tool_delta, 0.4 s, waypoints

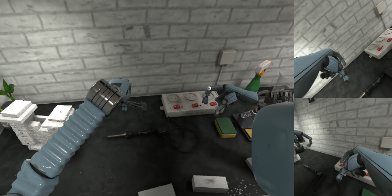R 250 466 497, -61 76 -21, -40 -7 91, 52, tips 16 55 128, 26 123 127, 7 123 127, -9 63 71, -21 61 63. L -84 438 490, 0 100 8, -1 8 -100, 47, tips 16 -57 127, 25 -121 127, 7 -122 127, -10 -63 71, -21 -60 63. Camera 642, 0 65 76, 100 0 0

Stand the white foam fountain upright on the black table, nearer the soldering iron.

R497498495500500500499t500500500i500500500m500500500r500500499l501500500 L423512450491501513501t500501500i500500500m500500500r500500500l501500499
